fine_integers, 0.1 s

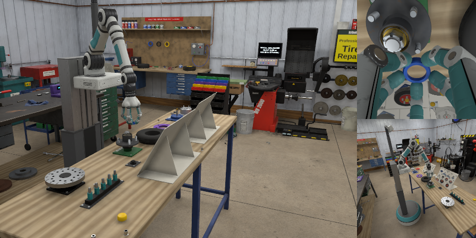R 490 -215 180, 9 -4 -100, 86 50 6, 32, tips 0 -24 146, 22 -7 146, 15 20 146, -14 20 146, -23 -8 146. Base. Camera 1415 -1658 670, -39 88 -27, 91 40 1
48965,-21526,17972,15165,26383,186,3249,0,-2351,14615,2238,-733,14590,1465,2011,14605,-1408,1985,14623,-2292,-757,14617,0,0,0

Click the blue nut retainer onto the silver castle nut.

48764,-24386,18064,15547,27058,-72,1801,0,-1861,14364,1730,-444,14387,1111,1496,14282,-992,1288,14289,-1572,-578,14299,-11,-1,1
